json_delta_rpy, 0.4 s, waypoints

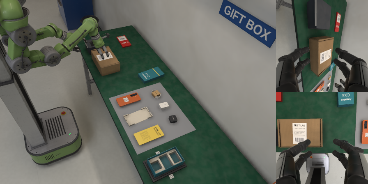R 526 -94 211, 28 1 -96, 2 -100 -1, 60, tips 19 -38 147, 18 38 147, -18 38 147, -18 -38 147. L 429 122 172, 74 1 -67, 67 1 74, 70, tips 18 43 146, 18 -42 146, -18 -42 147, -18 42 147. Base. Camera 157 -1276 1133, 34 59 -73, 89 -45 5

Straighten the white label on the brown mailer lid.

{"done": true}
